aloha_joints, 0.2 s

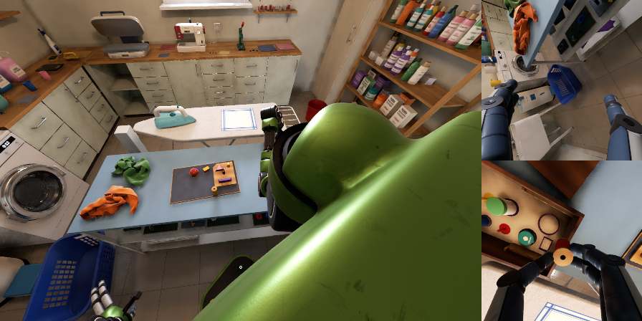R joints 51 26 87 -28 -86 -136, 402 -701 155, 0 1 -100, 17 99 2, 22, tips 0 -20 145, 12 20 146, -12 19 146. L joints 6 -30 142 0 -106 0, 368 250 142, 72 8 -69, -69 -7 -72, 126, tips 0 75 145, 12 -74 147, -12 -74 147. Torso joints 657. Base. Head -48 52. Camera 82 -58 855, 41 -46 -79, -74 -67 0
[0.101, -0.526, 2.478, -0.005, -1.842, 0.003, 1.00, 0.000, 0.075, 0.145, 0.012, -0.074, 0.147, -0.012, -0.074, 0.147, 0.894, 0.460, 1.519, -0.493, -1.494, -2.382, 0.18, 0.000, -0.020, 0.145, 0.012, 0.020, 0.146, -0.012, 0.019, 0.146, 0.657, 0.000, 0.000, 0.000, -0.838, 0.909]

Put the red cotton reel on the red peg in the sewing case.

[0.099, -0.525, 2.478, -0.006, -1.842, 0.005, 1.00, 0.000, 0.075, 0.145, 0.012, -0.074, 0.147, -0.012, -0.074, 0.147, 1.007, 0.584, 1.308, -0.454, -1.376, -2.422, 0.06, 0.000, -0.016, 0.144, 0.012, 0.016, 0.146, -0.012, 0.016, 0.145, 0.657, 0.000, 0.000, 0.000, -0.837, 0.908]
